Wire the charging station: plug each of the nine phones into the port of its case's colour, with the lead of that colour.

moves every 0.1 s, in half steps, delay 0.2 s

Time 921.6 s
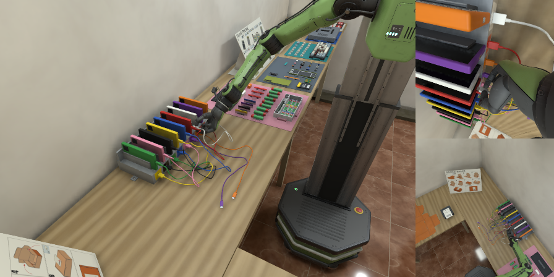C539 R480674485418504443503600503002t518534607i519556609m507545563r490543556e566601542

hold
R500500500
hold
hold
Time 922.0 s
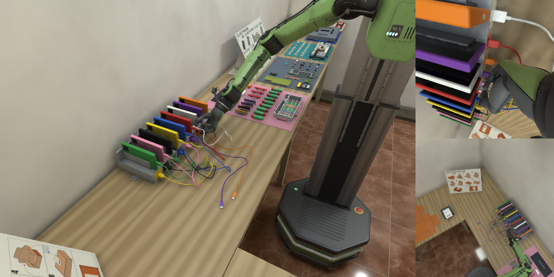C539 R480674485418504443503600502002t518534607i519556609m507545563r490543556e566601542

hold
hold
hold
R500500502
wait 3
R500498498t500504498i500497498
Rt501500500i500499500
R499498496t500498500i500501500
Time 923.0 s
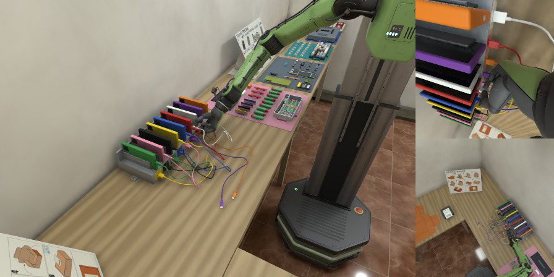C539 R480674485418504443503600502002t518534607i519556609m507545563r490543556e566601542

R499500496t500497500i500503500
R499500494
R499500494500502500500
R497500495t500501500i500502500m500499502r500499501
